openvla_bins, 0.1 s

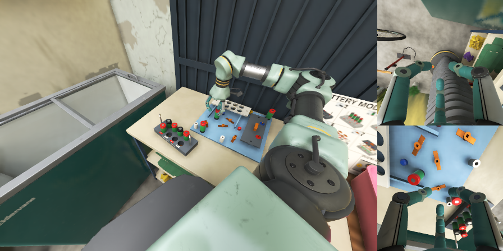R 146 -83 671, -1 66 75, -68 55 -49, 39, tips 0 -28 147, 23 14 146, -24 14 147. L -483 213 248, 0 68 73, -13 -72 68, 39, tips 0 28 146, 24 -14 147, -24 -13 146. Base. Head -37 47. Camera 1391, 0 -68 -73

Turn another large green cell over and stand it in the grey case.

147 127 131 128 136 136 70 128 128 128 128 128 128 128 128 128 128 128 128 128 128 128 71 128 128 128 128 128 128 128 128 128 128 128 128 128 128
